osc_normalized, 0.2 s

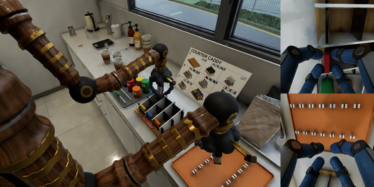R 549 -332 1056, 25 2 -97, -68 71 -16, 25, tips 0 -23 179, 22 0 178, 0 22 178, -23 0 178. L 646 120 980, 3 1 -100, -71 -70 -3, 29, tips 0 24 179, 25 -1 178, 0 -24 179, -25 0 178. Base. Camera 174 -486 1641, 36 67 -65, 84 -54 -9

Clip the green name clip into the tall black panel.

[0.000, 0.000, 0.000, 0.000, 0.000, 0.000, 0.75, 0.000, 0.000, 0.000, 0.000, 0.000, 0.000, 0.000, 0.000, 0.000, 0.000, 0.000, 0.000, 0.000, -0.002, 0.049, 0.000, 0.000, 0.000, 0.69, 0.000, 0.000, 0.000, 0.000, 0.000, 0.000, 0.000, 0.000, 0.000, 0.000, 0.000, 0.000, 0.000, 0.000, 0.000]
